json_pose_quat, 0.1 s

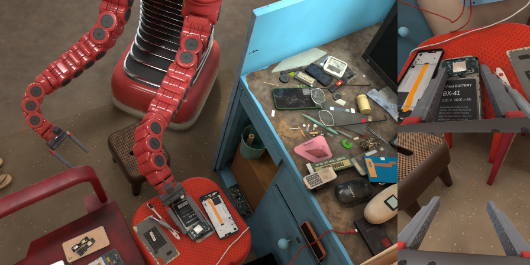R 656 -125 4, 12 79 -60, 98 -20 -6, 80. L 827 421 253, 42 78 -45, 84 -53 -13, 57. Camera 1273 485 1534, -52 -11 -85, -35 93 9
{"right": {"position": [0.656, -0.125, 0.004], "rotation": [0.303, -0.703, -0.554, -0.326], "gripper": 0.080}, "left": {"position": [0.827, 0.421, 0.253], "rotation": [0.301, -0.762, -0.380, -0.429], "gripper": 0.057}}

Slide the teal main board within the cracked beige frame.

{"right": {"rotation": [0.303, -0.703, -0.554, -0.327]}, "left": {"position": [0.826, 0.417, 0.252], "rotation": [0.310, -0.751, -0.405, -0.420], "gripper": 0.055}}
